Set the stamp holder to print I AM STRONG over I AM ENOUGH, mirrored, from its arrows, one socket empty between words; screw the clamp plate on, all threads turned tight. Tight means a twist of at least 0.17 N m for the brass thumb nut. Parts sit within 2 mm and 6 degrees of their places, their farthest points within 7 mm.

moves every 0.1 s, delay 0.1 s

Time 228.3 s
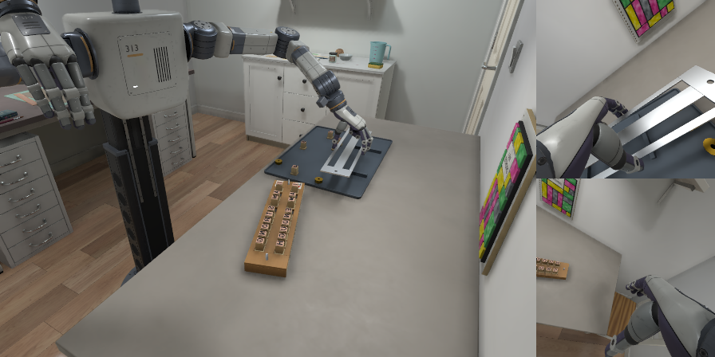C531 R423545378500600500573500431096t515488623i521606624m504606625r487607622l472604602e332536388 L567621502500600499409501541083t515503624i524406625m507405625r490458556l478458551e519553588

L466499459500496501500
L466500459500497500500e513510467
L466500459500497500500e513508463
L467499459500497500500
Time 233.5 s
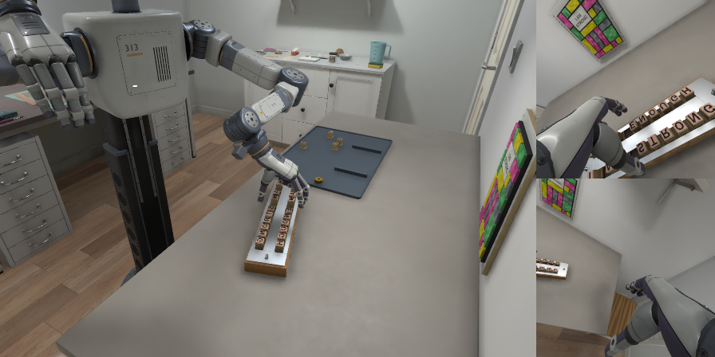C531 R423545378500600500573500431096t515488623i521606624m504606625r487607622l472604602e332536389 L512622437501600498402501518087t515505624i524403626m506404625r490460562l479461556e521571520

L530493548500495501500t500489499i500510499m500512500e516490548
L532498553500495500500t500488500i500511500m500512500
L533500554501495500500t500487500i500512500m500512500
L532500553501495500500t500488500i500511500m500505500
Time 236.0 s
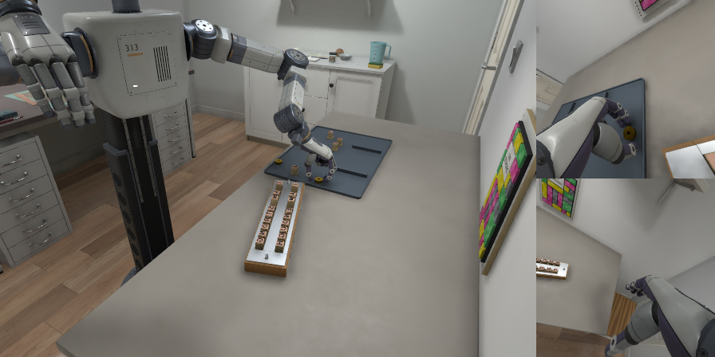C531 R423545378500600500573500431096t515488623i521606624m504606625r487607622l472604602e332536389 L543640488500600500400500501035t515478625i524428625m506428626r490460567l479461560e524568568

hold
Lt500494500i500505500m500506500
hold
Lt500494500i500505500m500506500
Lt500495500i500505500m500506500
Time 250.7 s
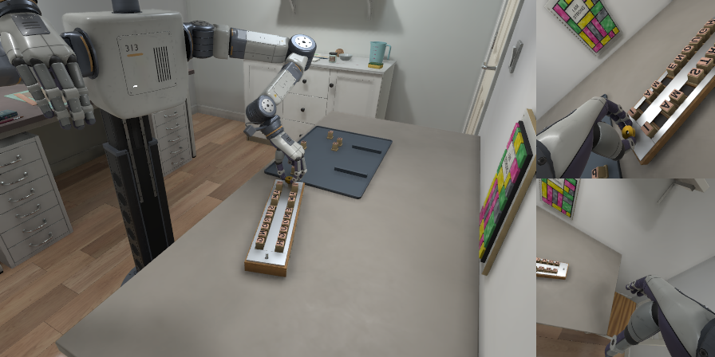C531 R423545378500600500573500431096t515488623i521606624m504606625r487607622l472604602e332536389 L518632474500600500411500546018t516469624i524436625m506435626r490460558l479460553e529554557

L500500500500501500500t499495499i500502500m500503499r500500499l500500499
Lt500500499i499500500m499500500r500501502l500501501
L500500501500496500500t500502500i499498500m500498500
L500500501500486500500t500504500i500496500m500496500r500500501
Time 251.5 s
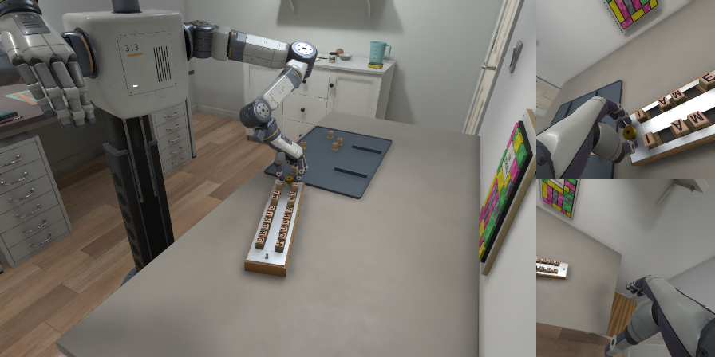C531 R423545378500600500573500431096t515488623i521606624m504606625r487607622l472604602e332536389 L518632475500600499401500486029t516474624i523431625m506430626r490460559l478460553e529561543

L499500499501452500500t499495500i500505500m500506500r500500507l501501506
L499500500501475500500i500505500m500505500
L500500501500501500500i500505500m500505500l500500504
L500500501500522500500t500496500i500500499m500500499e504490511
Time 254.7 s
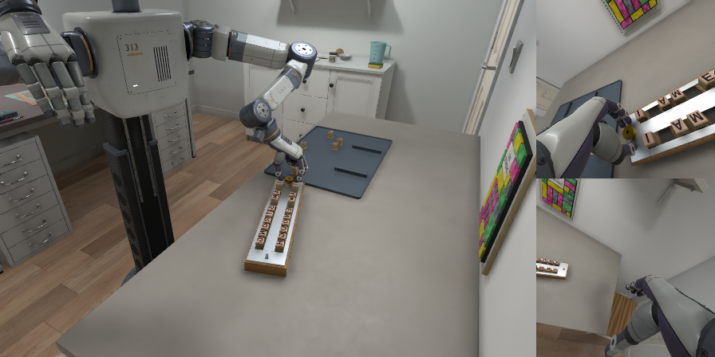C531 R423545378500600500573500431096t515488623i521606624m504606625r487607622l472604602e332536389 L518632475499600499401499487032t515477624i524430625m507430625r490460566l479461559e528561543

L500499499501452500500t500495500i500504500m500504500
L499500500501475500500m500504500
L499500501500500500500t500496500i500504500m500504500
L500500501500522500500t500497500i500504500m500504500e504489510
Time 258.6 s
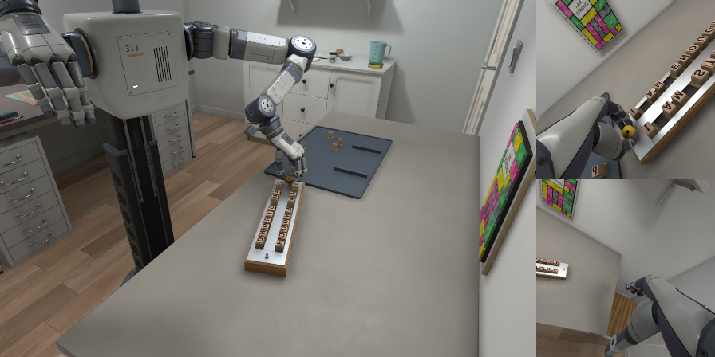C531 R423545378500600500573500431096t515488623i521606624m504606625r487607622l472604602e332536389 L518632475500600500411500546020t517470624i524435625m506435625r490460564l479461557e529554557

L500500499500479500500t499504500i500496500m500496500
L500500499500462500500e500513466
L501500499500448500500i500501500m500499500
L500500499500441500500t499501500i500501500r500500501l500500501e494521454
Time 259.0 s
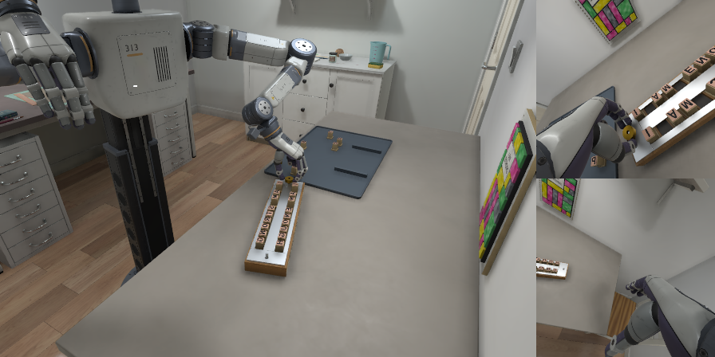C531 R423545378500600500573500431096t515488623i521606624m504606625r487607622l472604602e332536389 L518631475500600499400500508028t516474624i524431625m506431625r490460565l479461558e529560545

L499501499501444500500t499496500i500503500m500505500
L500500499501463500500i500503500r500500501l500500501
L500500500501487500500m500505500
L500500501500512500500t500497500i500503500m500500499
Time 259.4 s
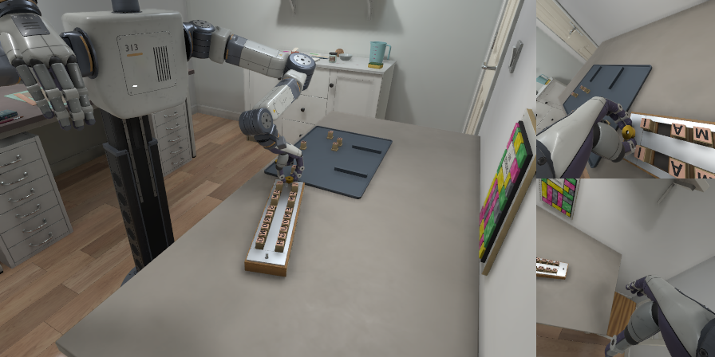C531 R423545378500600500573500431096t515488623i521606624m504606625r487607622l472604602e332536389 L518632474500600500416500446022t515471624i524435625m506434626r490460566l478461559e526566535

L499500501500531500500t500501500i500503500e506486517
L500500501500546500500i500499500m500501499
L500500501500554500500t499495499i499501500m500504500r500500499e507478540
L500500501500553500500t500488497i499503499m500507499r500500497l501500497
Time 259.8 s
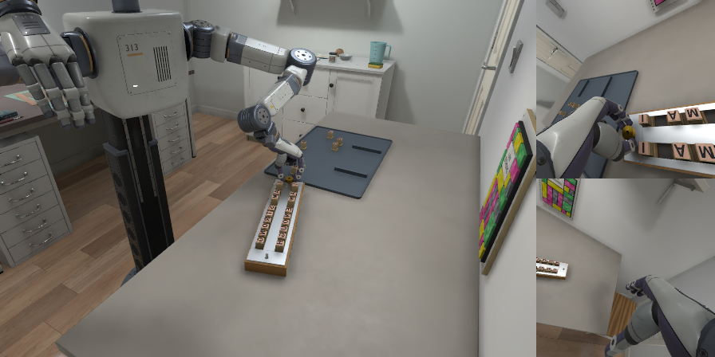C531 R423545378500600500573500431096t515488623i521606624m504606625r487607622l472604602e332536389 L518632474500600500400500493023t516472624i524435625m506434625r490460566l478461559e529559546

L500499501499547500500t501490498i499504499m500505499r500500498l501500498
L500499500499530500500t500498499i500501499m500500499r500500501l500500501e499489528
Lt500503500i500499500m500497500
L500499499500492500500t499506500i500497500m500495500
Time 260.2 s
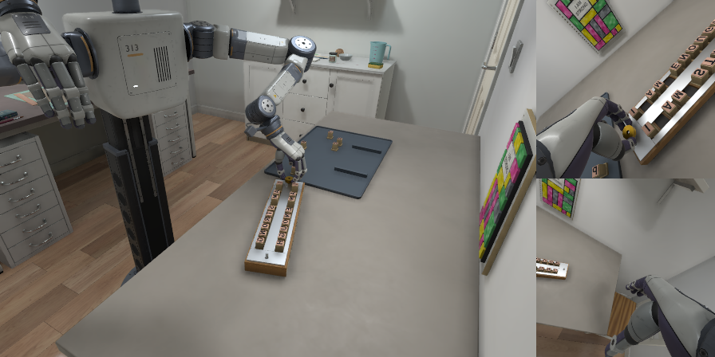C531 R423545378500600500573500431096t515488623i521606624m504606625r487607622l472604602e332536389 L518632475500600500412500547021t517471624i523434625m506435625r490460565l479461559e529554557

L500500499500478500500
L500501499500462500500i500497500e500514466
L500501500500448500500t499500500i501500500m500501500e498517456
L500500499500441500500i500501500m500501500
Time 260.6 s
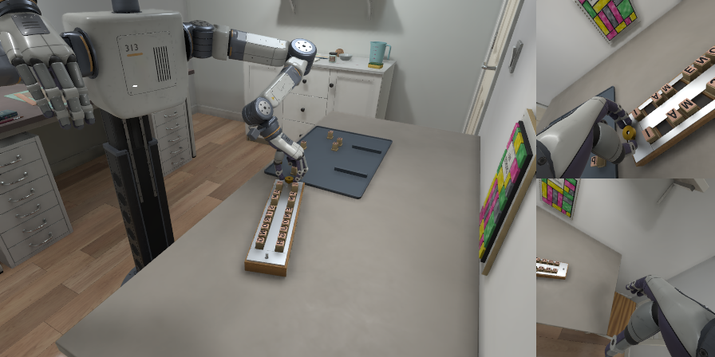C531 R423545378500600500573500431096t515488623i521606624m504606625r487607622l472604602e332536389 L518632475500600500400500508030t516476624i523431625m506431625r490460566l478461559e529560545

L499500499500443500500t499495500i500504500m500505500e492522462
L499500500501463500500i500504500
L500499500501487500500t500496500i500505500m500505500
L500500500500512500500t500496500i499500500m501500500
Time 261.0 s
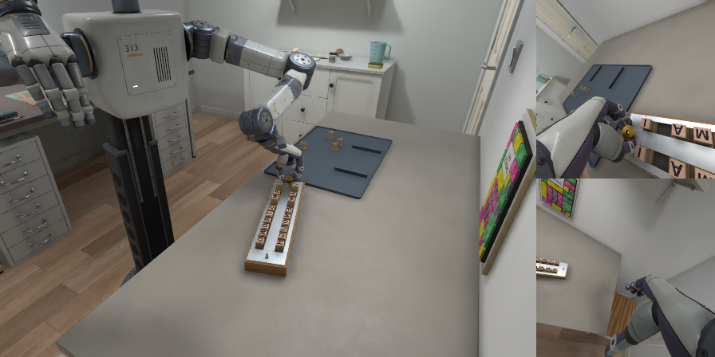C531 R423545378500600500573500431096t515488623i521606624m504606625r487607622l472604602e332536389 L518632474500600500416500446022t515472624i524434625m506435626r490460566l478461559e526566535

L500500501500531500500t501499500i500501500m500501499
L500500501500546500500t501494498i499504499m500504498r500500499l501500499e507481529
L500500500500554500500t501489496i499507498m500507497r500500497l501500497
L500499500500553500500t500487496i499507498m500507498
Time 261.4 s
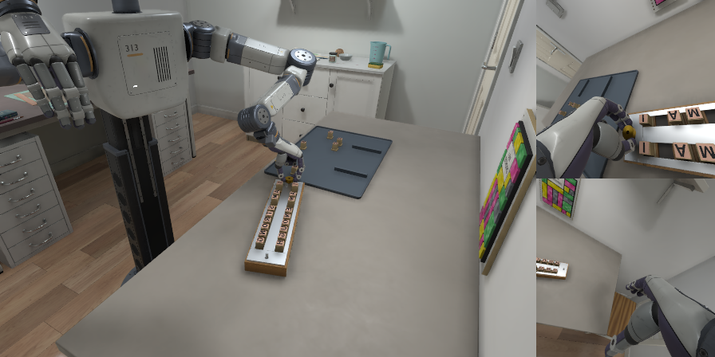C531 R423545378500600500573500431096t515488623i521606624m504606625r487607622l472604602e332536389 L518632475500600500400500493020t516470624i524435625m506436625r490460565l479461559e529559546

L499499500499546500500i499507498r500500497l501500497e501482541
L499499500499528500500r500500497
L499499500500511500500l500500498
Lt500490497i499506498m500505498r500500497l500500498
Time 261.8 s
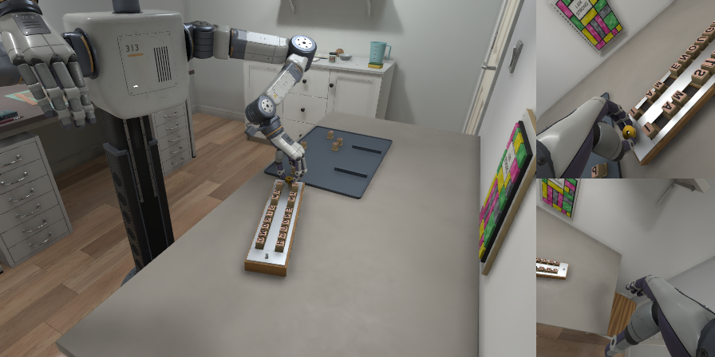C531 R423545378500600500573500431096t515488623i521606624m504606625r487607622l472604602e332536389 L518632475500600500411500546019t515470624i524436625m506436625r490460561l479461555e529554557

Lt499492498i500504499m500504499l500500498
Lt500494499i500503499m500503499
Lt500498500i500501500m500501500r500500501l500500501
Lt500501500i499499500m500499500
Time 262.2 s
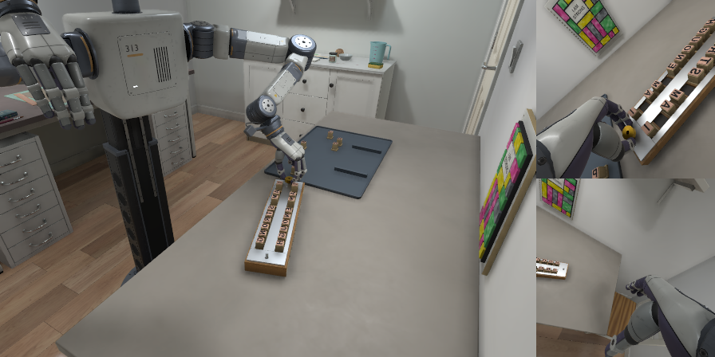C531 R423545378500600500573500431096t515488623i521606624m504606625r487607622l472604602e332536389 L518632475500600500411500546020t515470624i524435625m506436625r490460559l479461553e529554557

L500500500500491500500t500503500i499497500m500497500
L500500500500479500500t500504500i500496500m500496500
L500500499500462500500e500513466
L500500499500448500500t500501500i500499500r500500502l500500502
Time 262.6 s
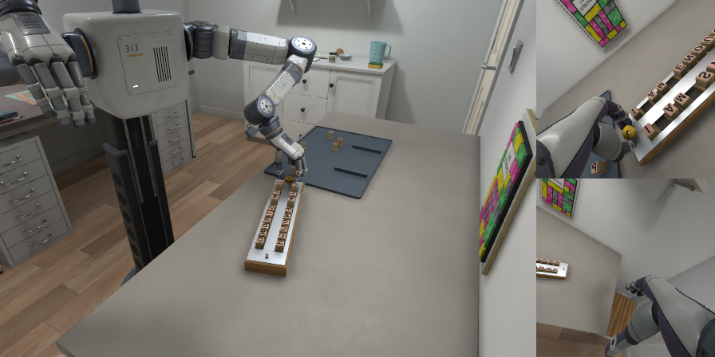C531 R423545378500600500573500431096t515488623i521606624m504606625r487607622l472604602e332536389 L518632475500600500404500526027t515474624i524432625m506432626r491460560l479461555e529558550

L500500499500442500500e494522455
L500501500501444500500t500495500i500505500m500506500r500499505l500500505
L500500500501464500500
L499500500501487500500i500505500m500506499
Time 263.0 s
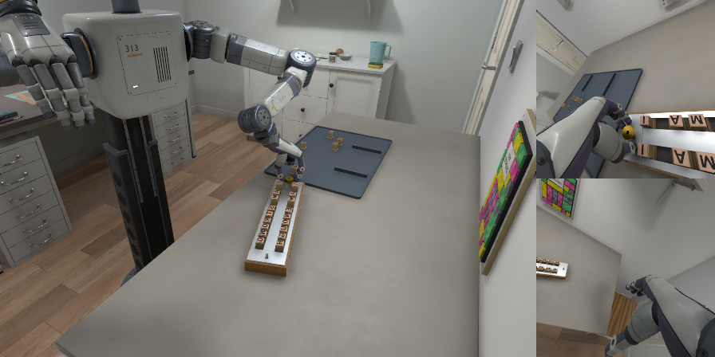C531 R423545378500600500573500431096t515488623i521606624m504606625r487607622l472604602e332536389 L518632474500600499413500450023t515472624i524434625m506434626r491460564l478461558e527566535

L500500501500512500500t500499500i500501500m500502499
L500500501500531500500t501494498i499503499m500504498r500500499l501500499e505486516
L500500500500546500500t501489497i499505498m500506498r499500497l501500497
L500500500500554500500t501486496i499507498m500506498e507477540
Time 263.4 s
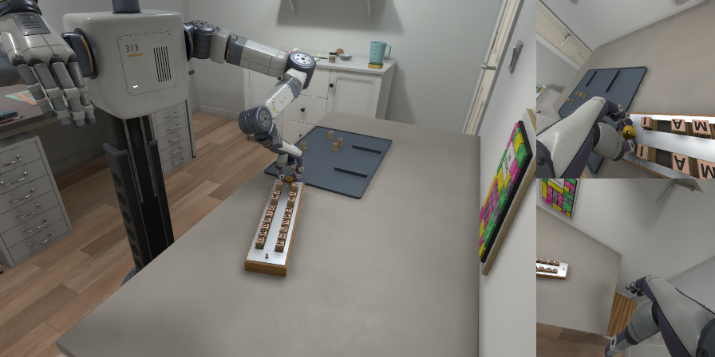C531 R423545378500600500573500431096t515488623i521606624m504606625r487607622l472604602e332536389 L518632475500600500404500473020t515471624i523435626m506436625r491459565l479461559e528562542

L500499500500553500500r500500497l501500497
L500499500500546500500t501490497i499505498m500505498
L500499500499528500500t500497499i500502499m500502499r500500501l500500501
Lt500501500i500499500m500499500
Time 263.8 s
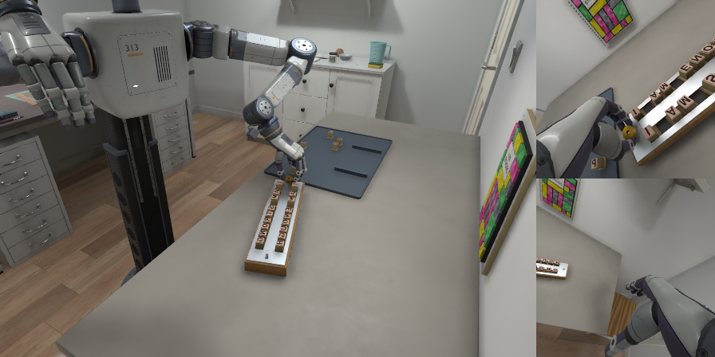C531 R423545378500600500573500431096t515488623i521606624m504606625r487607622l472604602e332536389 L518632475500600501410500543019t515470624i523435625m506437625r490460562l479461556e529555557

L499499499500493500500t499503500i500497500m500496500e501500493
L499500499500479500500t499504500i500496500m500495500
L500500499500462500500t500504500e500512464
L500501500500448500500t500501500i500500501r500500501
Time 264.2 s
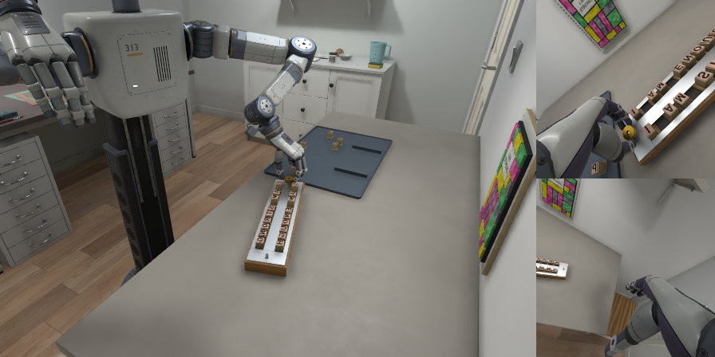C531 R423545378500600500573500431096t515488623i521606624m504606625r487607622l472604602e332536389 L518632475500600500404500527027t515474624i524432625m506433625r490460563l479461558e529558550

L500500499500441500500i500501500r500500502l500500501e494522454
L500501499501443500500t500495500i500505500m500505500r500500502l500500502
L500500500501463500500i500506500
L499500501501487500500m500505500r500500501
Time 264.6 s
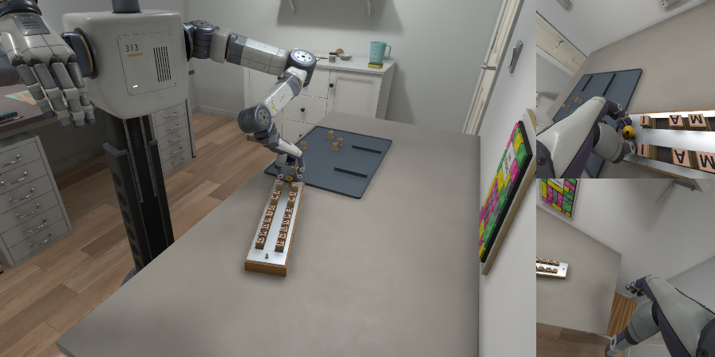C531 R423545378500600500573500431096t515488623i521606624m504606625r487607622l472604602e332536389 L518632474500600499413500450023t515472624i524434625m506434625r490460565l478461559e526566535

L500500501500512500500t500501500i500501499m500501499
L500500501500531500500t501495499i500502499m500503499r500500499l500500499e505487516
L500500501500546500500t501489497i499505498m500505498r500500497l501500497
L500500500500554500500t501486496i499507498m500506498e507477539
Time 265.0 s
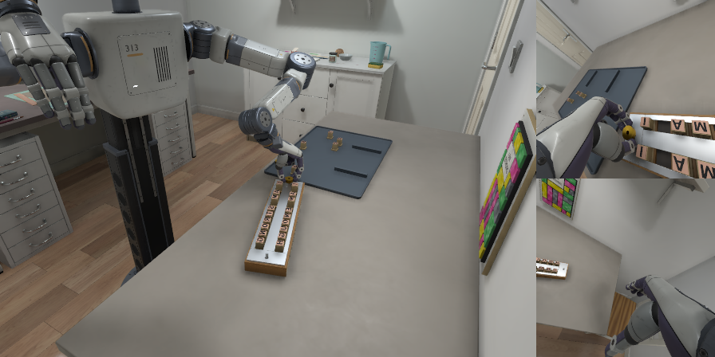C531 R423545378500600500573500431096t515488623i521606624m504606625r487607622l472604602e332536389 L518632475500600500404500473021t515471624i524435625m506436625r490460565l478461559e528562542

L499499500500553500500r500500497l501499497
L500499500500546500500t500490498i499506499m500504499l500500499
L500499500499529500500t500497500i500502500m500501500r500500501
Lt500501500i500499500m500499500l500500502
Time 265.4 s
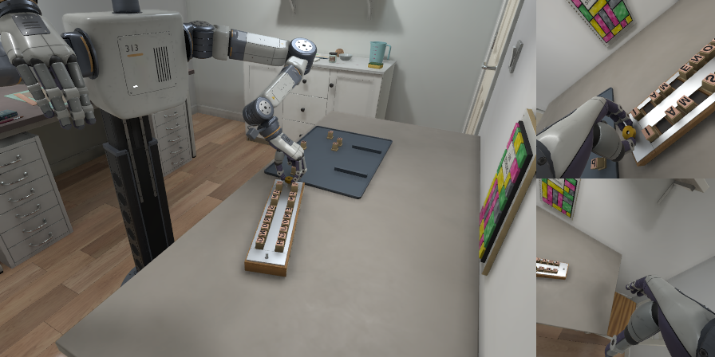C531 R423545378500600500573500431096t515488623i521606624m504606625r487607622l472604602e332536389 L518632475500600500410500543019t515470624i524436625m506437625r490460562l479460556e529555557

L500500500500493500500t500503500i500497500m500497500e501499493
L500500499500478500500t500504500i500496500m500496500l500500501
L500500499500461500500
L500501499500448501500t500500499i500499500e497519456
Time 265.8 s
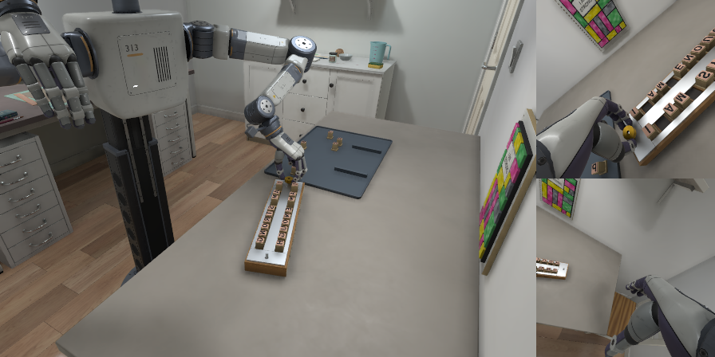C531 R423545378500600500573500431096t515488623i521606624m504606625r487607622l472604602e332536389 L518632475500600499404500526027t515474624i524432626m506433625r490460564l478460558e529558550

L500501499500442500500t500499500r500500501l500500501
L500500499501444500500t499495500i500506500m500505500r500500502l501501502
L499500500501463500500t499497501r500500502e494514476
L499500501501487500500t500496500i500506500m500505500
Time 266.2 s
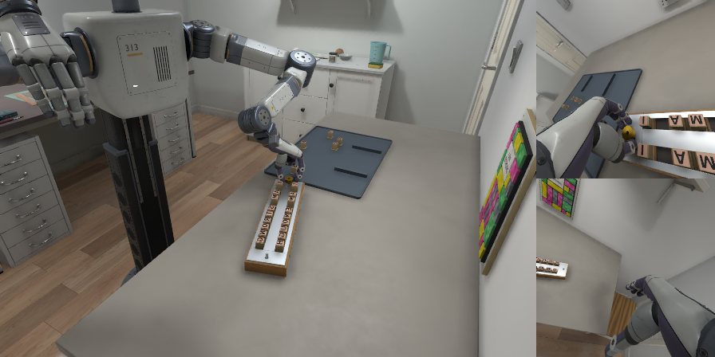C531 R423545378500600500573500431096t515488623i521606624m504606625r487607622l472604602e332536389 L518632474500600499413499451023t515472624i524435626m506434626r490460565l479461559e526566535

L500500501501512500500t501499499i499502499m500502499
L500500501500530500500t501494498i499503499m500504498r500500499l500499499
L500500501500545500500t500488497i499506498m500506497r500500497l500500497e507482530
L500500501500554500500t500485496i499507498
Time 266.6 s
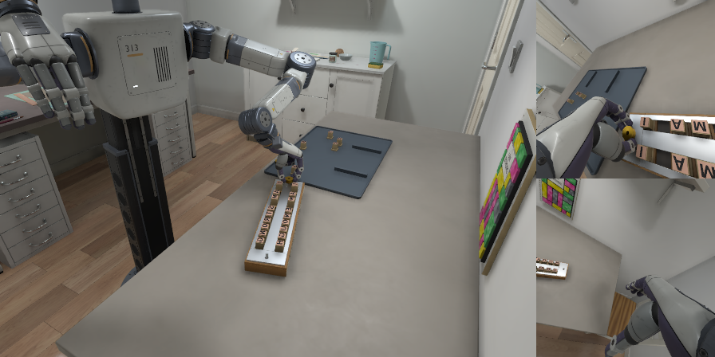C531 R423545378500600500573500431096t515488623i521606624m504606625r487607622l472604602e332536389 L518632475500600500404500473020t516472624i524436626m506436625r490460565l479461559e528562542

L500499501500554500500i499507498r500500497l501500497e504479545
L500499501499546500500i499507498m500506498r500500497
L500499501499529500500r500500497l501499498
Lr500500497l500500498
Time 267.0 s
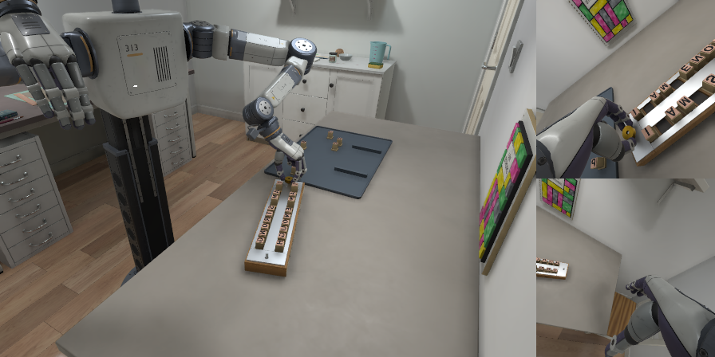C531 R423545378500600500573500431096t515488623i521606624m504606625r487607622l472604602e332536389 L518632475500600500410500543019t516470624i524436625m506437625r490460561l479461556e529555557

hold
Lr500499497l500500498
L500499500500500500500t500490497i499506498m500505498r500499498
L500500500500501500500t500497499i500502499m500502499r500500501l501500500
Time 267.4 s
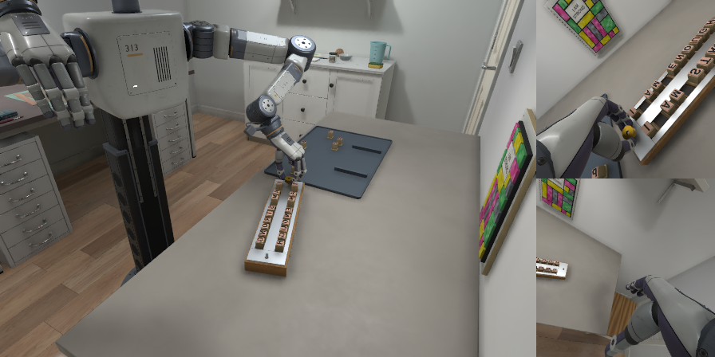C531 R423545378500600500573500431096t515488623i521606624m504606625r487607622l472604602e332536389 L518632475500600500411500546019t516470624i524436625m506436625r491460558l479461553e529555558

L500500500500500500500t500501500i500499500m500499500l500500501
L500499500500491500500t500503500i500497500m500497500e501500490
L500500500500479500500t500505500i500495500m500495500
L500500499500462500500t500504500
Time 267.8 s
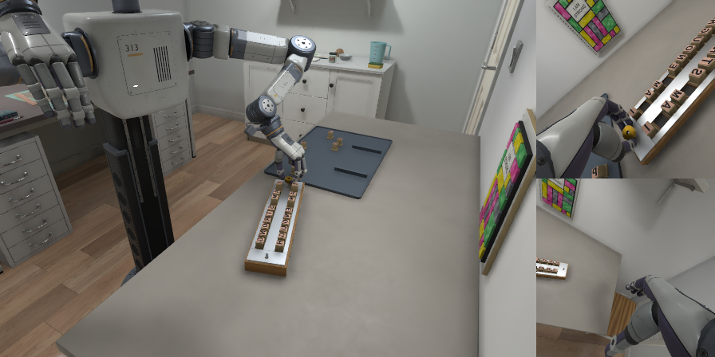C531 R423545378500600500573500431096t515488623i521606624m504606625r487607622l472604602e332536389 L518632475500600500408500538024t516473624i524434625m506434625r491460559l479461554e529556554

L500501499500448500500t499500500i500498500m500498500r500500502l500500502e498518456
L500500499501441500500l500500504
L500500499501444500500t499495500i499505500m500505500r499500506l500500505
L499500500501463500500t500495500
